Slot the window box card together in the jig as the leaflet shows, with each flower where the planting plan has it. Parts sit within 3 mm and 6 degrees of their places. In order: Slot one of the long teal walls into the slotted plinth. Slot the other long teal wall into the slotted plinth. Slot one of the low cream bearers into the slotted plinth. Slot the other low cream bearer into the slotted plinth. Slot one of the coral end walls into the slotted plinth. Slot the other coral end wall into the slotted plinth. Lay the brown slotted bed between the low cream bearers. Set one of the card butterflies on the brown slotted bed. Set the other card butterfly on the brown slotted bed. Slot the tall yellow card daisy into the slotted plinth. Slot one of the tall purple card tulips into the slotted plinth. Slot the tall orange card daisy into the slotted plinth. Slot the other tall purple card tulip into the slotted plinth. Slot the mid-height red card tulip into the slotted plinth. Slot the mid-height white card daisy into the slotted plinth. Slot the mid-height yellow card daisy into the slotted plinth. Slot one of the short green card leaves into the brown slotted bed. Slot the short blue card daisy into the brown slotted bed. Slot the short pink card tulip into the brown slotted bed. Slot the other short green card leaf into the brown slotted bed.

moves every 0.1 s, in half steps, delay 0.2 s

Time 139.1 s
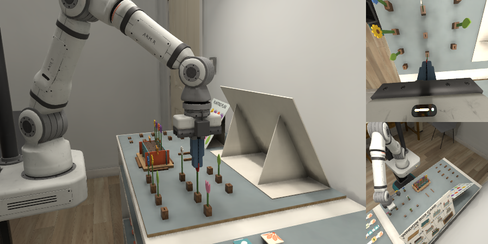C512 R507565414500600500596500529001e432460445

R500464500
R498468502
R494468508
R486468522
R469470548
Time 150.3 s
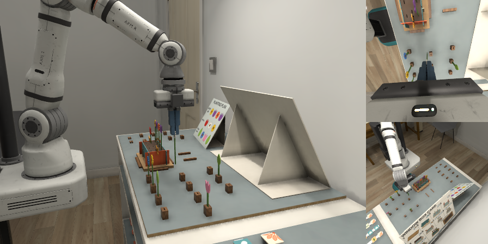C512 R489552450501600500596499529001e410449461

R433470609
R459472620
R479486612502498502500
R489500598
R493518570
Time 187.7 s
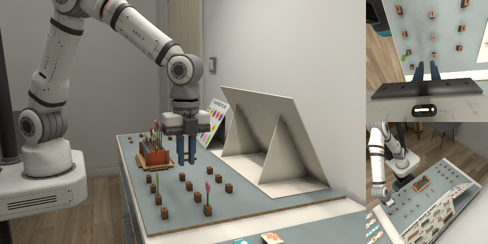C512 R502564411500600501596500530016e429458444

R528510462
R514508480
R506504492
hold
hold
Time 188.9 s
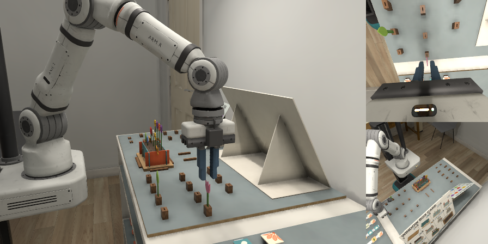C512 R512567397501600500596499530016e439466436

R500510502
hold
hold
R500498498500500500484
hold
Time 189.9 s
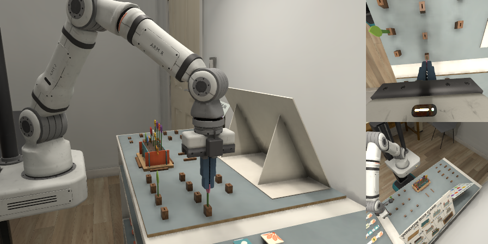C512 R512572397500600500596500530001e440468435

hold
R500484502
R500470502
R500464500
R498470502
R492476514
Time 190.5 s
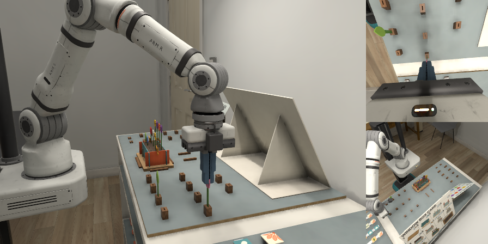C512 R512568397500600500596500530001e439467436

R480478532
R465480558
R453482578
R441482597
R433482607
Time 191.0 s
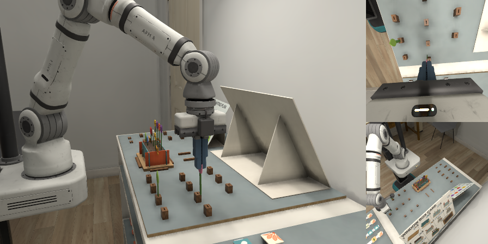C512 R507562406501600500596499530001e433462441

R429482613
R431484613
R431484613502500500500
R431484613
R431482615
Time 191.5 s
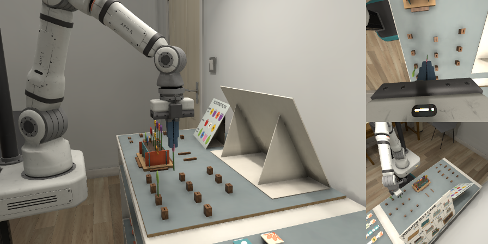C512 R489558435501600500596499530001e415451455

R435482617502500500500
R445484617
R453484616
R467490606
R477496590
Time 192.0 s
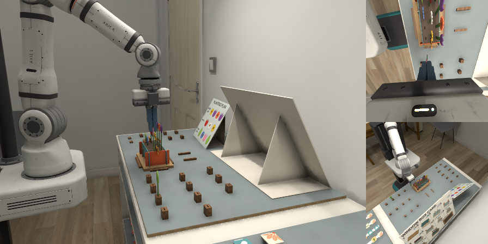C512 R473553465502600500596498529001e393447464

R485508566
R492518544
R498518524
R500512510
hold
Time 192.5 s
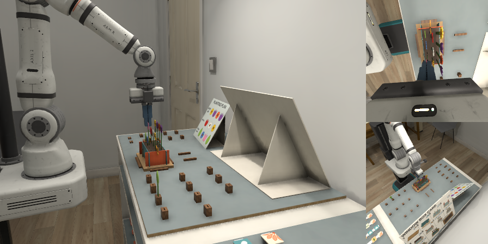C512 R467555483501600500596499530001e389446465

hold
hold
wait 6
R500504498
R498506498
R498506498
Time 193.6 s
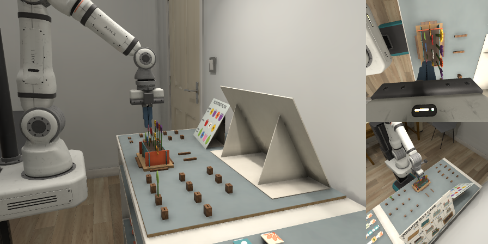C512 R467556484501600501596499529001e391446465

R498504500
R500504500
R500504500
R500506500
R500506500
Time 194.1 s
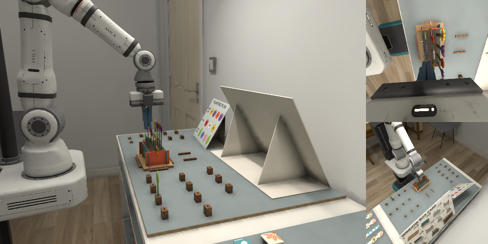C512 R467557483501600501596499529001e391446465

hold
hold
hold
R502508500
R502520500498500502500
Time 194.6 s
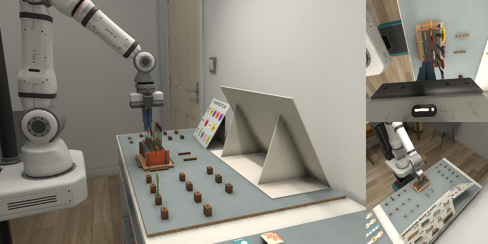C512 R467558483501600501596499529001e392447466

R500530500
R500536502
R500534500
R500532500
R500522500
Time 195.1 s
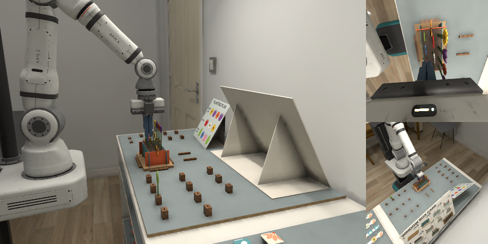C512 R467565484500600500596500530001e396447467

R500514500
hold
R500502500
hold
hold
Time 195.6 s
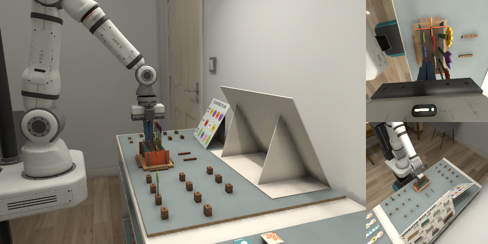C512 R467569484500600500596500530001e401447468

R500500500500500500510
R500500500502500500507
hold
R500500500500500500500
hold
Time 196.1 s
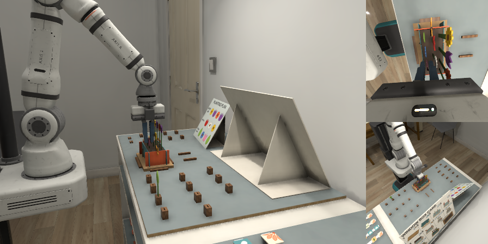C512 R467569484500600501596499529011e401447468

hold
R500494500
R500484500
R500478500
R500478500
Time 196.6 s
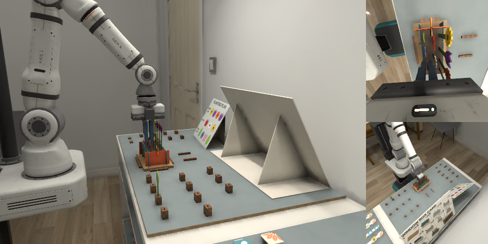C512 R467569484500600500596500530006e400447468

R498482490
R498484472
R497486442500500500510
R497492412
R495496388
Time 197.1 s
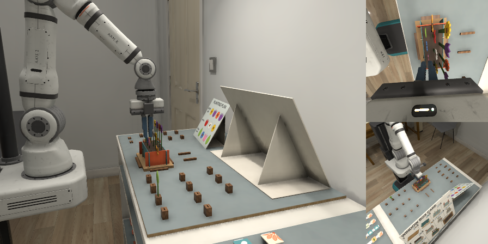C512 R467564480500600501596499530006e396447466

R493500370
R495500360
R500502358
R511502360
R529500364
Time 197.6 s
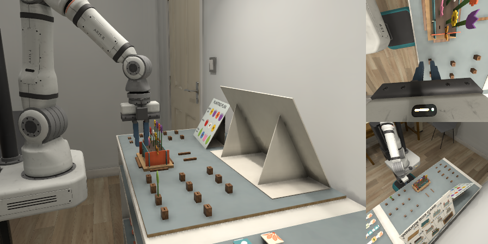C512 R466563448501600501596499529016e394447463

R545500378
R555502401
R555506427
R545508446
R530508464
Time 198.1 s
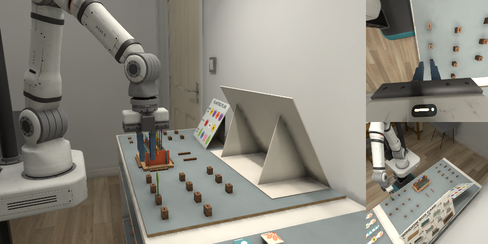C512 R476563417500600501596499529016e407449453

R516508482
R506506494498500500500
hold
hold
R500500500
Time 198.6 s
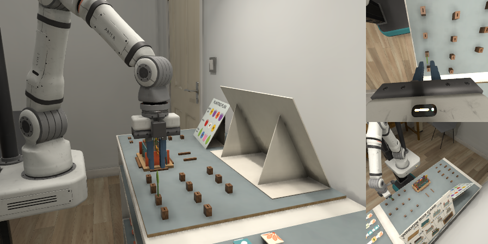C512 R482565411500600500596500530016e415452448

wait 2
R500514500
R502526500
R502528500
R500520500
R498510500
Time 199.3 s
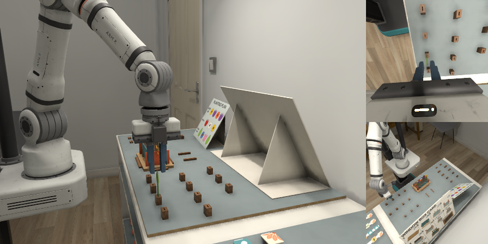C512 R482569411500600500596500530016e417453447

hold
hold
R500498500500500500484
hold
hold
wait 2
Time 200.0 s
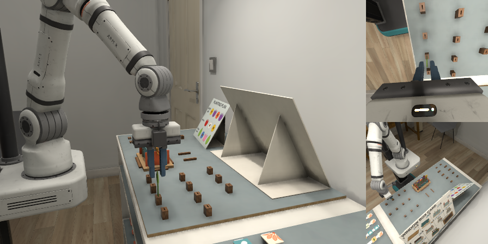C512 R482570411500600500596500530011e418453446

hold
hold
hold
R500486500
R500472500
R500464500
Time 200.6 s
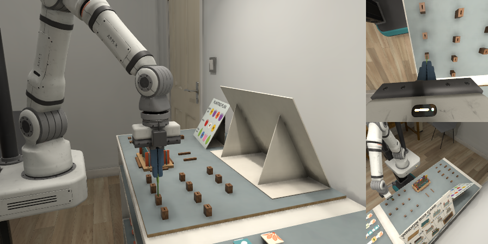C512 R482570411500600500596500530001e418453446

R500468502
R498474514
R494478532
R489480560
R485478584
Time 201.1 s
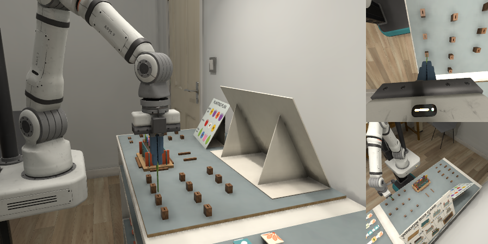C512 R482562413500600500596500530001e414452449

R481476606
R477476620502500498500
R477478626
R477478626
R479478624
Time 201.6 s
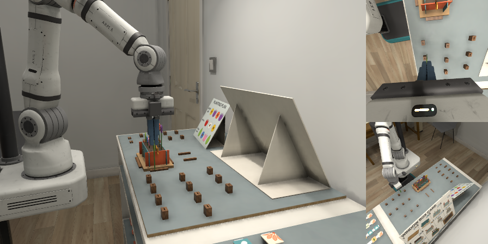C512 R477556438501600500596499530001e402448459

R479480618
R481486602
R485494586
R491506564
R494514544
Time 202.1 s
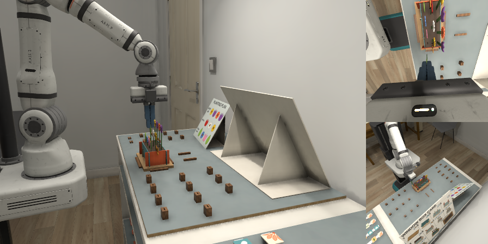C512 R471552468501600500596499530001e390446464

R498514522502500500500
R500510508
hold
hold
hold
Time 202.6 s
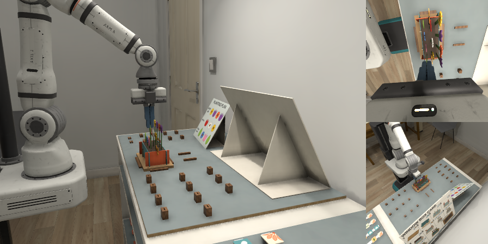C512 R470554476501600501595499530001e391446465

hold
R500500500
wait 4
R500504498
R500506496
R500506498
R500506500
R500506500
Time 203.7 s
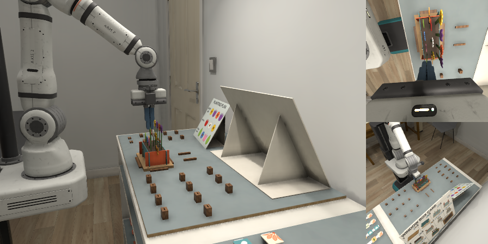C512 R470555476501600501596499530001e391446465

R500504500
R500502500
hold
hold
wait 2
R500502500
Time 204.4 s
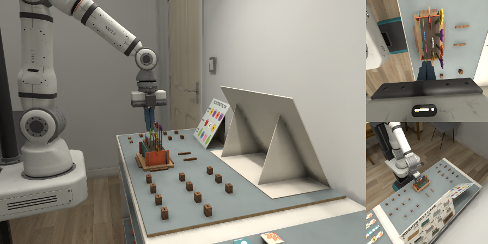C512 R470556476501600501596499530001e392447465

R500506500
R500514500
R498520500498498500500
R498528500
R500534502
R502534500
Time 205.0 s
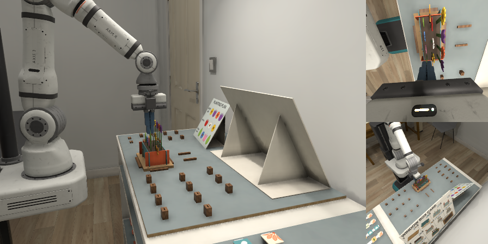C512 R470560476501600500595499530001e394447465

R500532500
R500522500
R500514500
hold
hold
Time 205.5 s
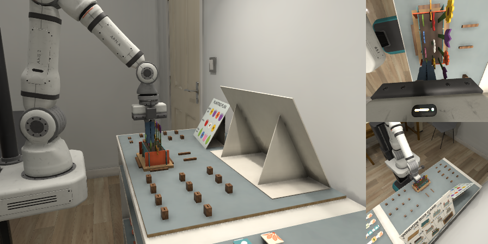C512 R470568476501600500595499530001e400447466

hold
hold
R500502500500500500510
R500502500500500500507
hold
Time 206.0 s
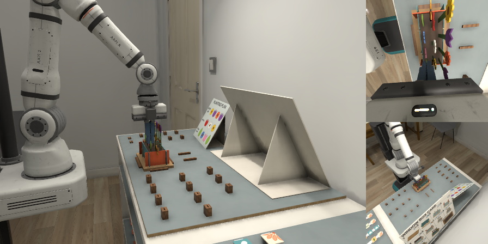C512 R470568476501600500595499530001e400447466

hold
R500492500
R500460500
R500426500
R500412500
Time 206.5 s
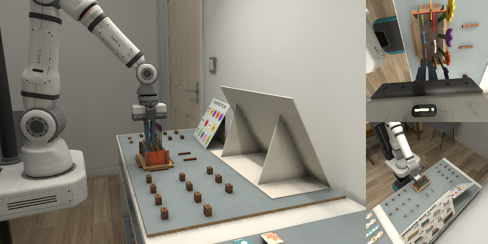C512 R470567476501600500595499530006e400447466

R500420498
R502440488
R502456474500500500540
R505456452500500500540
R505448434500502500540
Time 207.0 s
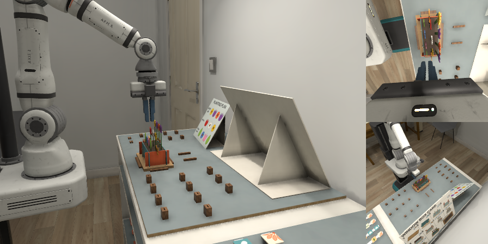C512 R470548474502600500595498531006e387446464

R505446428500502500540
R505452432500500500540
R505464444498500500540
R502476456498500500540
R502490474498500500540
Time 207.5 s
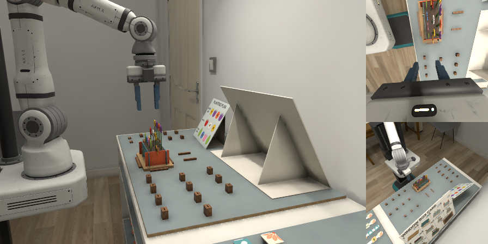C512 R471535458502600501595498530048e382446464

R502500488500500500540
R500502496500500500539
hold
hold
hold
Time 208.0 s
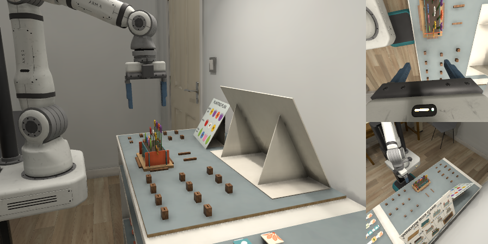C512 R472533453502600500595498530093e383446465

hold
hold
hold
hold
hold
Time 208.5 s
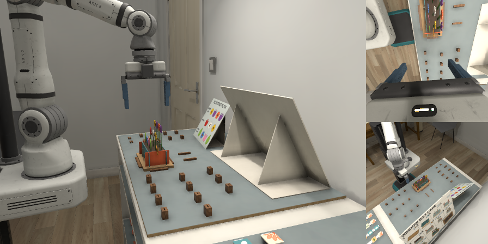C512 R472533453502600500595498530110e382446465

hold
hold
hold
hold
hold
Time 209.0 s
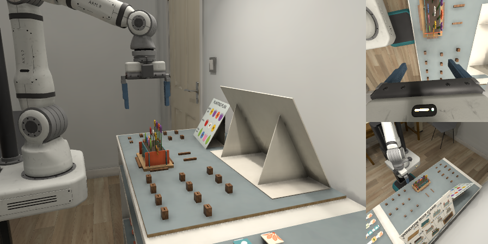C512 R472533453502600500595498530110e382446465

done
